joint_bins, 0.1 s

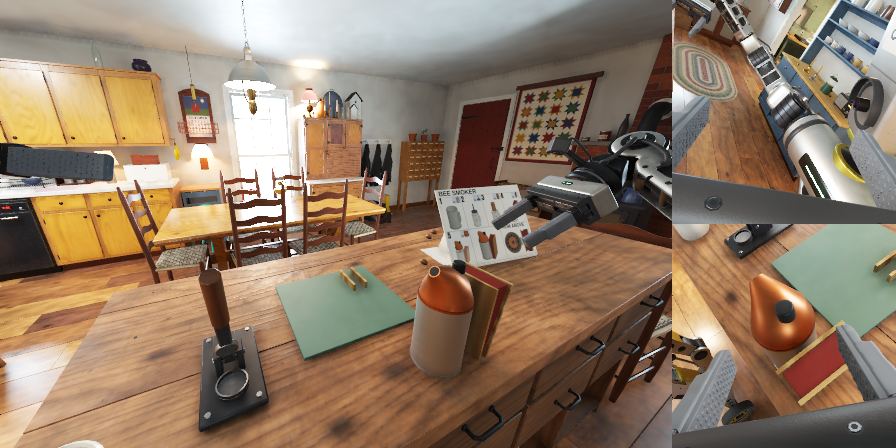R joints 103 93 -72 67 -49 108 -67, 345 -522 288, 38 68 -62, 87 -49 -1, 79. L joints 72 24 -20 95 -42 86 -10, 335 63 442, -48 -87 -7, -84 44 32, 110. Torso joints 475. Base. Camera 123 -43 442, 84 -43 -32, -46 -89 0

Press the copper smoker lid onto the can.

128 128 128 128 128 128 128 184 128 128 128 128 128 128 128 255 128 128 128 128
